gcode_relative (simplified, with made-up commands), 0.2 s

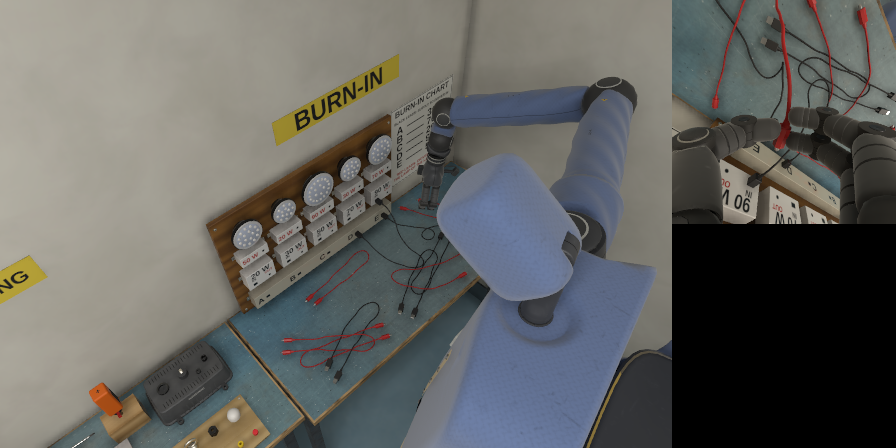R 587 -688 203, 7 14 -99, -55 83 7, 5, tips 0 -15 158, 15 13 159, -15 13 160. Base. Camera 8 395 1424, 47 -50 -73, -78 -61 -8

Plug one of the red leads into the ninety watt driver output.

G91 G1 X19.4 Y8.6 Z-15.6 A0.6 B0.3 C-9.6 S0.0
